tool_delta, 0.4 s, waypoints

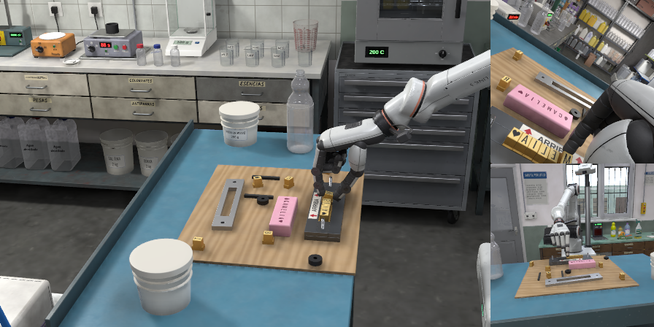R 167 735 1400, -24 97 -3, -95 -23 22, 6, tips 22 44 176, 23 80 177, 10 64 90, -14 60 79, -31 59 72. Base. Camera 795, -2 43 90, 100 4 0

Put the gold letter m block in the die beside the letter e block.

R500498505510500501494t501509498i502492497m500500500r500500500l501500500 B500500500
